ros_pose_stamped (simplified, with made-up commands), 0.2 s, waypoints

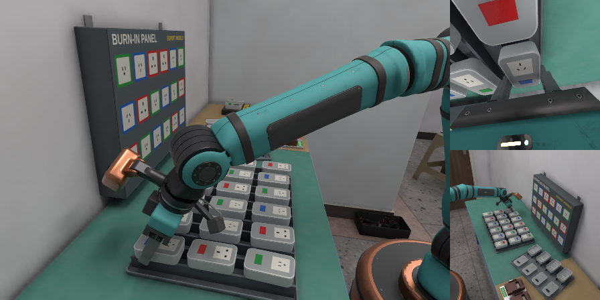R 942 -20 46, 39 -17 -91, 39 92 0, 54. Camera 926 427 437, -24 -89 -39, -97 25 4
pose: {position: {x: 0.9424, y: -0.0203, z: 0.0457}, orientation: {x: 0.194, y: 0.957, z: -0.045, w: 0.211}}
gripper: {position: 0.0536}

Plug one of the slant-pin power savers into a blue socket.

pose: {position: {x: 0.9430, y: -0.0200, z: 0.0606}, orientation: {x: 0.193, y: 0.956, z: -0.041, w: 0.218}}
gripper: {position: 0.0474}
